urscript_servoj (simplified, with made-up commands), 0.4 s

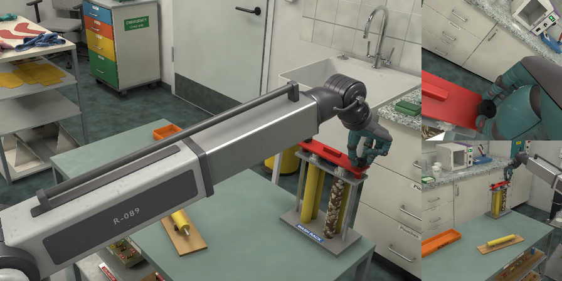R joints -5 101 229 -2 -64 3, 853 77 277, 0 0 -100, 100 3 0, 21, tips 16 29 122, 24 64 123, 6 65 123, -8 31 78, -18 32 70. Torso joints 687. Base. Camera 147 -568 818, 37 79 -49, 91 -41 2
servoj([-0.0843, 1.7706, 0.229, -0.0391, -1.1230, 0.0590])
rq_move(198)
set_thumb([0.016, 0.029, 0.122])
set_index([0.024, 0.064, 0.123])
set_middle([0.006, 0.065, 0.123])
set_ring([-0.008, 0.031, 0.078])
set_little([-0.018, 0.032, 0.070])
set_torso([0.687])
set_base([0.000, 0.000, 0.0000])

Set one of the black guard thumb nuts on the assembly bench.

servoj([0.0085, 1.7611, 0.261, 0.4201, -1.2619, -0.7254])
rq_move(243)
set_thumb([0.016, 0.042, 0.117])
set_index([0.023, 0.055, 0.121])
set_middle([0.006, 0.058, 0.120])
set_ring([-0.008, 0.029, 0.071])
set_little([-0.015, 0.030, 0.063])
set_base([0.000, 0.000, -0.0002])
